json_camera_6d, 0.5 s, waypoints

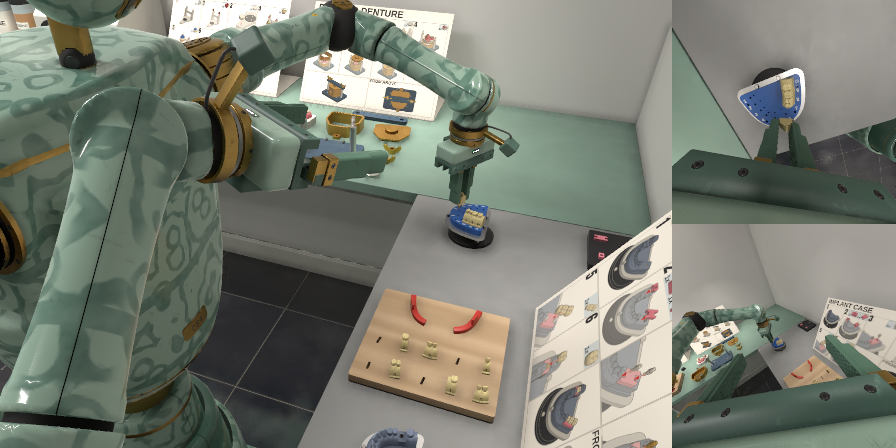R -3 -88 551, 70 -13 70, 66 49 -57, 110. L 244 -58 1085, 1 82 57, -81 34 -47, 15. Base. Camera 1533, 0 -82 -58
{"right": {"position": [-0.003, -0.088, 0.551], "rotation": [0.263, -0.862, -0.432, 0.660, 0.488, -0.572], "gripper": 0.110}, "left": {"position": [0.244, -0.058, 1.085], "rotation": [0.580, 0.461, -0.671, -0.814, 0.343, -0.468], "gripper": 0.015}, "base": [0.000, 0.000, 0.000]}

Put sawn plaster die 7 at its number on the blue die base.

{"right": {"position": [-0.003, -0.087, 0.551], "rotation": [0.263, -0.863, -0.432, 0.660, 0.487, -0.571], "gripper": 0.110}, "left": {"position": [0.245, -0.051, 1.089], "rotation": [0.581, 0.460, -0.672, -0.814, 0.346, -0.467], "gripper": 0.000}, "base": [0.000, 0.000, 0.000]}
